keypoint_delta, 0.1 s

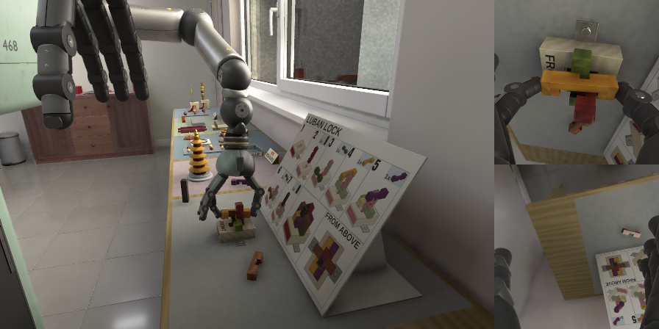R -143 26 291, 1 100 1, -8 -1 100, 126, tips 0 -75 145, 23 74 147, 0 74 147, -23 74 147. L -39 336 640, -5 97 -24, 97 10 21, 67, tips 0 45 145, 23 -78 145, 0 -39 146, -23 -77 145. Base. Camera 396, -1 33 95, 100 3 0

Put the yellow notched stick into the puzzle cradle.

R500500500 L496500499492498499520505505t500493499i500500500m500510499r500500500 B500500500
